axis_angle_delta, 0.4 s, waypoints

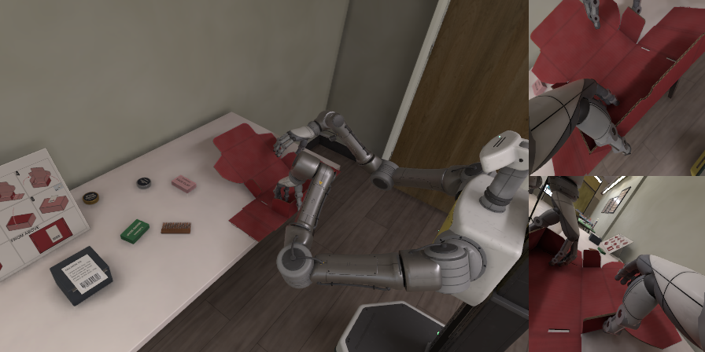R 772 -105 869, 21 41 -89, 40 79 47, 83, tips 11 1 134, 24 101 135, 7 100 135, -11 102 131. L 621 75 814, -28 5 -96, -91 30 28, 86, tips 11 -4 136, 25 -99 138, 6 -114 133, -11 -104 131. Base. Camera 182 1005 1748, 41 -66 -62, -81 -58 9

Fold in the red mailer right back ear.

right position: -0.6 6.4 -1.2; rotation: -0.88 0.48 0.00 7.4; gripper: 8.2; thumb: 0.1 0.1 0.0; middle: 0.0 -0.1 0.0; ring: 0.0 0.0 0.0
left position: -0.4 0.1 -1.3; rotation: 0.12 0.99 -0.03 3.8; gripper: 8.6; thumb: -0.1 0.2 -0.1; index: 0.0 -0.3 -0.1; middle: 0.1 0.6 0.2; ring: 0.0 0.2 0.0
base: 0.0 0.0 0.0
